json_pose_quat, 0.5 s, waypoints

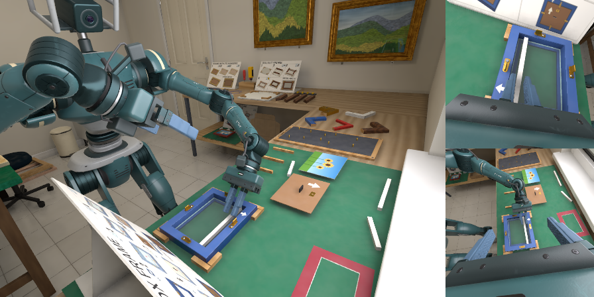R 548 -105 342, 3 74 -67, 100 2 7, 110. L 566 37 48, 0 -71 -70, -100 -1 1, 18. Base. Camera 917 -372 496, -60 68 -42, 77 63 -9
{"right": {"position": [0.548, -0.105, 0.342], "rotation": [0.267, -0.628, -0.663, -0.309], "gripper": 0.110}, "left": {"position": [0.566, 0.037, 0.048], "rotation": [0.273, 0.656, -0.650, 0.271], "gripper": 0.018}, "base": [0.000, 0.000, 0.000]}

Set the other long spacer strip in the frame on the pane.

{"right": {"position": [0.549, -0.105, 0.343]}, "left": {"position": [0.572, 0.093, 0.108], "rotation": [0.289, 0.673, -0.520, 0.440], "gripper": 0.015}}
